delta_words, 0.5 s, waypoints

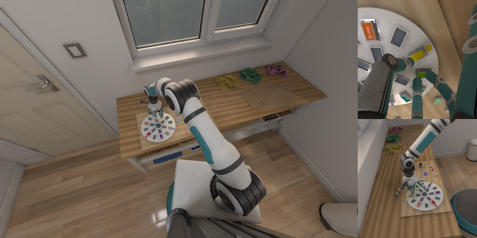R -172 821 577, 0 100 0, 92 0 40, 29, tips 0 -23 147, 110 -36 131, 14 19 147, -13 18 147, -108 -35 134. Camera 886, 0 84 54, 100 0 0

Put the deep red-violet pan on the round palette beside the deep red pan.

R right 168 up 4 near 55 ccw 34 close 1t500500499i503499497m500500500r499501500l496498496
